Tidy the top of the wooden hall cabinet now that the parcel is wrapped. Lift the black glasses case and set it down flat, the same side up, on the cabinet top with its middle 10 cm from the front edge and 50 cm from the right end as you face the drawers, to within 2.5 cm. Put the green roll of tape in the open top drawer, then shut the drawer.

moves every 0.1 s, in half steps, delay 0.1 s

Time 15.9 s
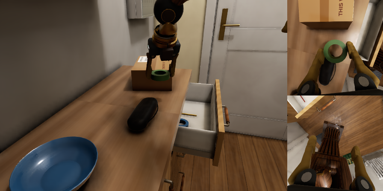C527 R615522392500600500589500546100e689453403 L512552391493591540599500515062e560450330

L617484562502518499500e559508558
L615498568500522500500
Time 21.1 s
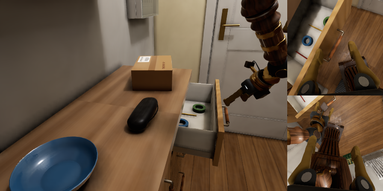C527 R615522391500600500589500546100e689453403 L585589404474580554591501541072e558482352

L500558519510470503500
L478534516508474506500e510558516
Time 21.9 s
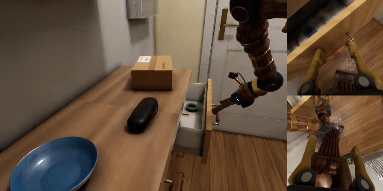C527 R615522392500600500589500546100e689453403 L569600412447571546567502574072e563498359

L398498523510458511500
L400498523511458513500
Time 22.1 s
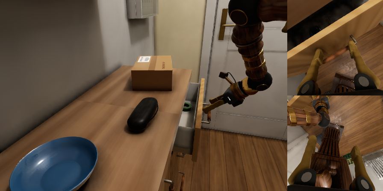C527 R615522392500600500589500546100e689453403 L560600415439568541557501582072e562500358

L415498517508462512500
L433498513507468508500
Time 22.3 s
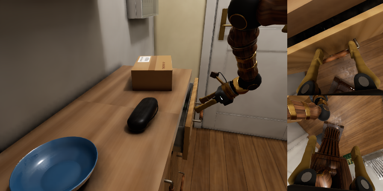C527 R615522392500600500589500546100e689453403 L551600417432565534545501589072e562502358

L446496510504480505500
L455496510
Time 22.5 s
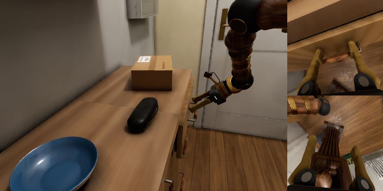C527 R615522392500600500589500546100e689453403 L546600418427563528537500593072e563505359

L462496507
L472498506
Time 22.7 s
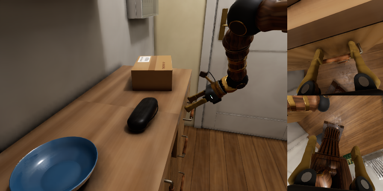C527 R615522392500600500589500546100e689453403 L541600420426562527534500594072e562506359

L482498502
L485498501
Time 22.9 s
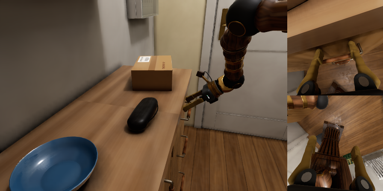C527 R615522392500600500589500546100e689453403 L539600420426562527534500594073e562506358

hold
hold
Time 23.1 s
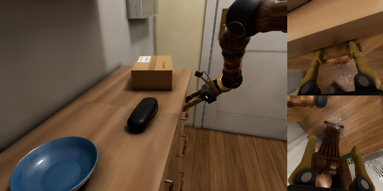C527 R615522392500600500589500546100e689453403 L538600421426562527534500594073e561506358

hold
L513494493499502496528
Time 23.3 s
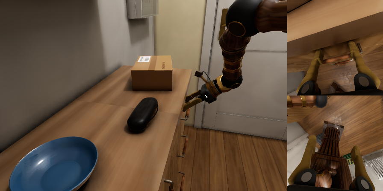C527 R615522392500600500589500546100e689453403 L538600421426562527534500594072e561506358

L531486487497502491500
L557472480493502481500e492484496
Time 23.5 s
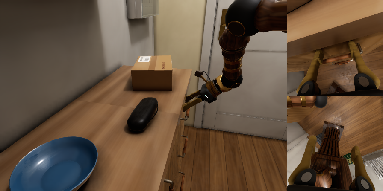C527 R615522392500600500589500546100e689453403 L538599420427563527535500594077e561506358

L570456475491500475500
L565448475491500474500
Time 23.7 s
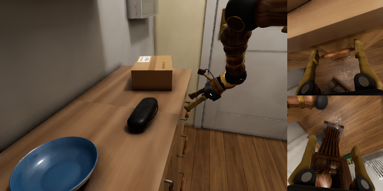C527 R615522392500600500589500546100e689453403 L544597419431568526535500594100e560503357

L554446479491500475500
L537454485491500482500
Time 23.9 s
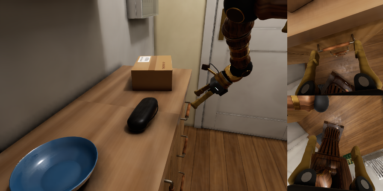C527 R615522392500600500589500546100e689453403 L549592417437574524535499594100e558498356

L524466489493500487500
L513480493
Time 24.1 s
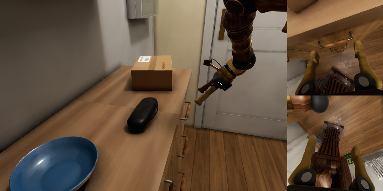C527 R615522392500600500589500546100e689453403 L552588416441578523535500594100e556493354

hold
L502496495
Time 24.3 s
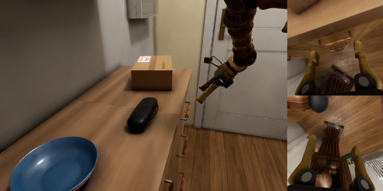C527 R615522392500600500589500546100e689453403 L553587416442579522535500594100e556492353

hold
hold
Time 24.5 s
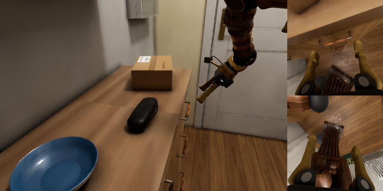C527 R615522392500600500589500546100e689453403 L553586416443579522535500594100e556491353

hold
hold
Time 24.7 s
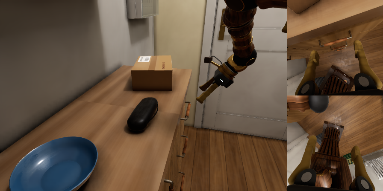C527 R615522392500600500589500546100e689453403 L553586416442579522535500594100e556491353

hold
L501500496
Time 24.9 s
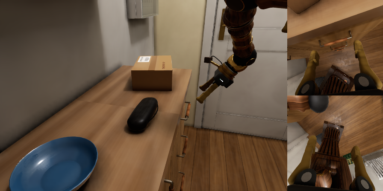C527 R615522392500600500589500546100e689453403 L553586416442579522535500594100e556491353

hold
hold
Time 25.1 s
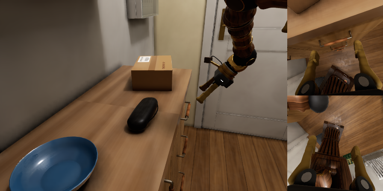C527 R615522392500600500589500546100e689453403 L553586416442579522535500594100e556491353

hold
hold
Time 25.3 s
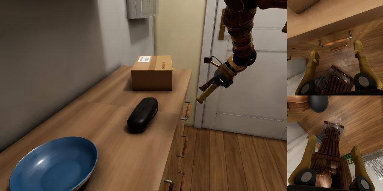C527 R615522392500600500589500546100e689453403 L553587416442579522535500594100e556492353

hold
hold
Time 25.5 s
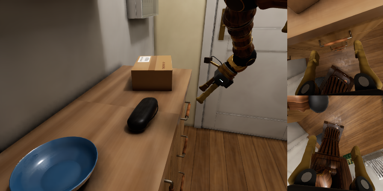C527 R615522392500600500589500546100e689453403 L553587416442579522535500594100e556492353

hold
hold
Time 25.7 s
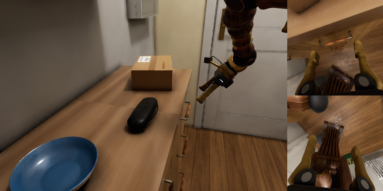C527 R615522392500600500589500546100e689453403 L553587416442579522535500594100e556492353

hold
hold
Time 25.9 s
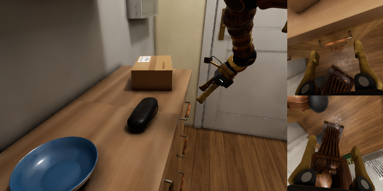C527 R615522392500600500589500546100e689453403 L553587416442579522535500594100e556492353

hold
hold
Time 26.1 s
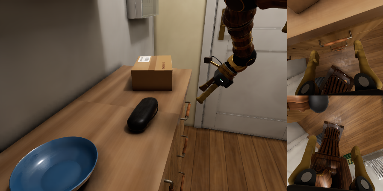C527 R615522392500600500589500546100e689453403 L553587416442579522535500594100e556492353

hold
hold
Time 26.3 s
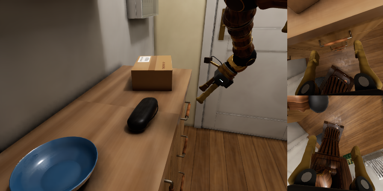C527 R615522392500600500589500546100e689453403 L553587416442579522535500594100e556492353

hold
hold
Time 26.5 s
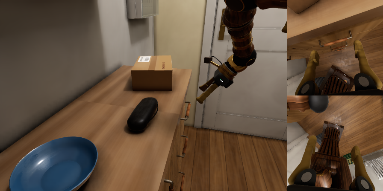C527 R615522392500600500589500546100e689453403 L553587416442579522535500594100e556492353

done
